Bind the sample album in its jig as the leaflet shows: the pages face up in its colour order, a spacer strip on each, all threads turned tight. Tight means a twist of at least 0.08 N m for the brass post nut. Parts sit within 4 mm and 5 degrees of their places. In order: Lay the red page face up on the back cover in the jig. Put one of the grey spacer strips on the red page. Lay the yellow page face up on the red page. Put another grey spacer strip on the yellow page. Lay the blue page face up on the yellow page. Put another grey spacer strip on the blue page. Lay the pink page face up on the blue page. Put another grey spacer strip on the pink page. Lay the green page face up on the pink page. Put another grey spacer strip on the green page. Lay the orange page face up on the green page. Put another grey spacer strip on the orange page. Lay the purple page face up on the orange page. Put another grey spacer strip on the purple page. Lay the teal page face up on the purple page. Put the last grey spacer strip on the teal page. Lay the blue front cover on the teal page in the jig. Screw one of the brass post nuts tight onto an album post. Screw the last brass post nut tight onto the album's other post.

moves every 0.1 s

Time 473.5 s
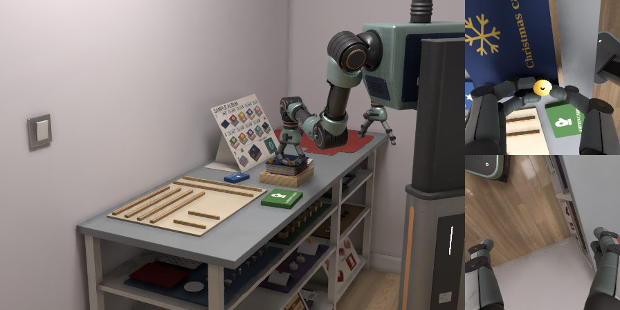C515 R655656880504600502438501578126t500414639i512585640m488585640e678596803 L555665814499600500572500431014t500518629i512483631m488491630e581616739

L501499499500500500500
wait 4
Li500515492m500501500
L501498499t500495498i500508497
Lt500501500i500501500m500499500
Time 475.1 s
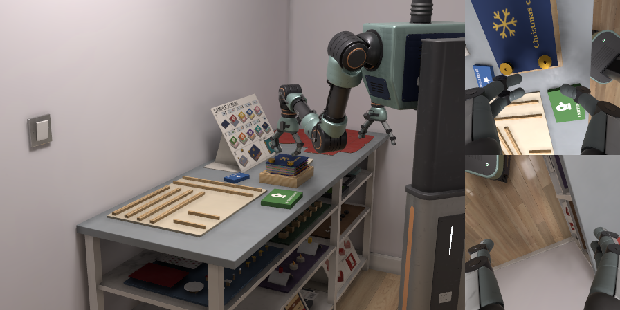C515 R655656880503600502438501578126t500414639i512585640m488585640e678596803 L550652810496600506574507433055t500535635i512461640m488464638e578619733

L470465465511500506500i500494504
L472468468510500506500
L478475475508500504500
L485483483505500503500
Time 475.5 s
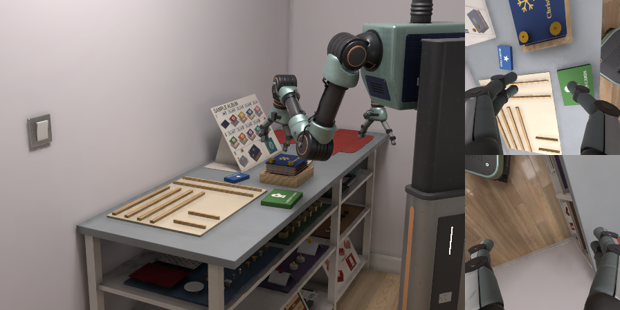C515 R655656880504600502438501578126t500414639i512585640m488585640e678596803 L537637796488597522573524436080t500549645i512452646m488452646e563621717

L493490491
hold
L501499500500500500500
hold
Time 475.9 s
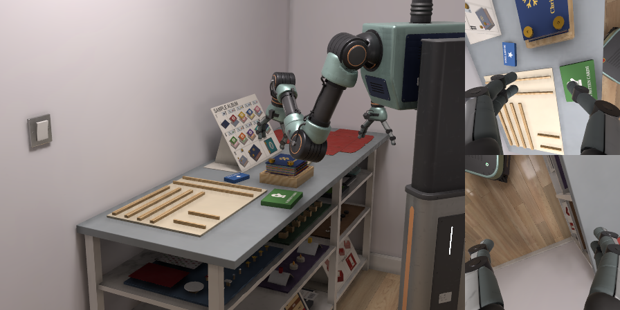C515 R655656880504600502438501578126t500414639i512585640m488585640e678596803 L536635794486596524572526436079t500549645i512452646m488452646e559620713

L500499499
hold
hold
hold
